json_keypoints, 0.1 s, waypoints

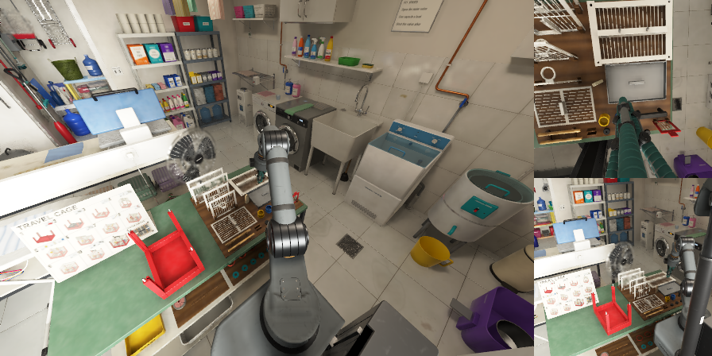R 637 -330 189, 22 0 -98, 60 -79 13, 2. Base. Camera 6 117 889, 59 -47 -66, -62 -78 0
{"arm": {"points": [610.8, -330.0, 306.2, 630.4, -320.9, 187.6, 643.5, -338.1, 190.5]}, "base": [0.0, 0.0, 0.000]}

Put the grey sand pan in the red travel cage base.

{"arm": {"points": [611.1, -331.6, 302.0, 631.3, -323.3, 183.6, 643.3, -339.0, 186.2]}, "base": [0.0, 0.7, 0.000]}
